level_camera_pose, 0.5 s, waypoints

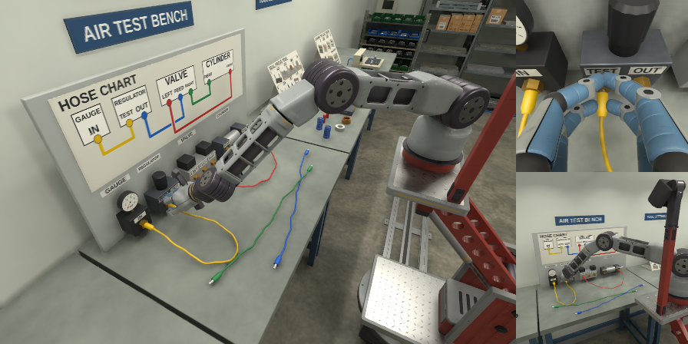R -285 626 667, -70 61 37, 47 -1 88, 0, tips 18 -3 146, 18 6 148, -18 12 145, -18 -12 145. Camera 1556, 0 60 80, 100 0 0
R429657417430561537547499588000t500500500i500500500m500500500r500500500

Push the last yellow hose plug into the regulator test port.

R427656418430560538547500588000t500528481i500459468m500463476r500538476
